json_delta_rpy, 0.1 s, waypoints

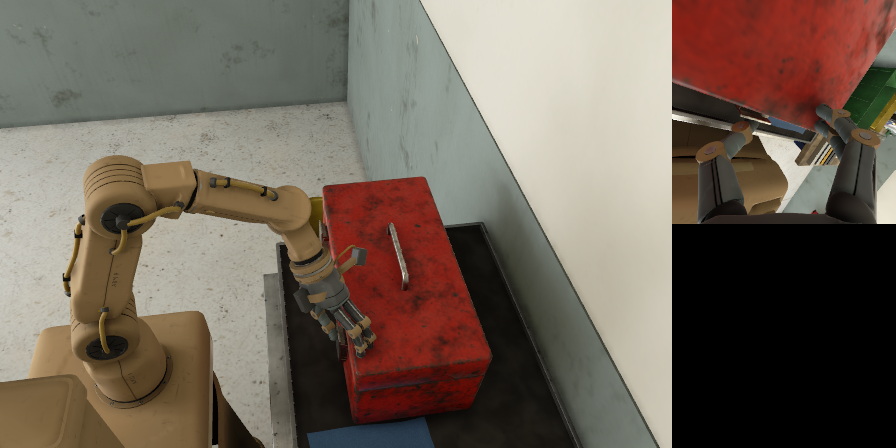R 28 -333 165, -40 -31 -86, -68 -54 51, 57, tips 0 -33 122, 10 38 122, -10 39 122. Camera -391 -255 886, 67 -10 -74, -14 -99 0

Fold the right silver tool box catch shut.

{"arm": {"position": {"x": -2.5, "y": 4.9, "z": 14.3}, "rotation": {"roll": 0.7, "pitch": -1.0, "yaw": -0.6}, "grip": 0.85, "thumb": {"thumb_x": 0.0, "thumb_y": -24.5, "thumb_z": 2.0}, "index": {"index_x": 0.0, "index_y": 16.1, "index_z": 2.4}, "middle": {"middle_x": 0.0, "middle_y": 17.0, "middle_z": 2.4}}}
